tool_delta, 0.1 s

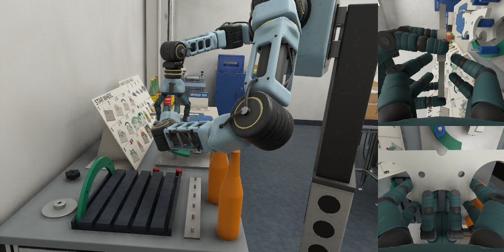R -50 234 898, 1 100 -3, 100 -1 -4, 83, tips 19 -49 131, 19 51 132, -19 46 132, -19 -44 132. L -49 240 903, 3 3 100, 1 100 -3, 27, tips 18 22 130, 19 -21 131, -19 -21 131, -19 22 131. Base. Camera 426, 1 29 96, 100 -4 0

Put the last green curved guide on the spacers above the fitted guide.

R500501500500499499485t500521499i500468498m500476498r500522498 L498501457499502500502t500500501i500499500m500499500r500501500 B500500500
